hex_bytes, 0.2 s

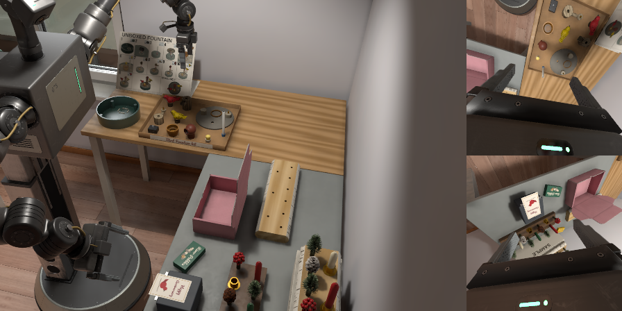R -280 926 656, 48 80 36, 9 -46 88, 110. L -171 823 1541, 0 100 0, 15 0 99, 110. Base. Camera 1229, 2 66 75, 100 -2 0

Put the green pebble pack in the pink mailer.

7C18DDA5D79D7E16F2000800800800800800800000800800800
